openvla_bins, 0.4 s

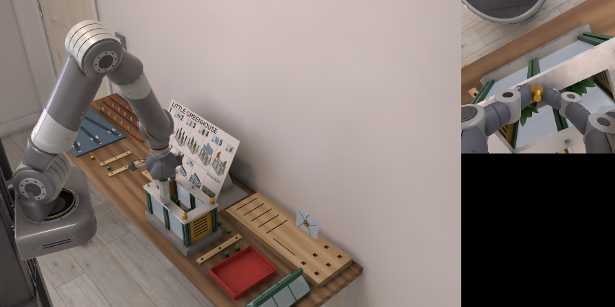R -215 137 1628, 2 80 60, -17 -59 79, 10, tips 0 -19 175, 30 106 171, 0 14 178, -30 98 176. Camera 2026, -2 -82 -57

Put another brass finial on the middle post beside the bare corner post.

128 129 129 128 128 128 0 128 127 128 128 128 128 128 130 129 128 128 128
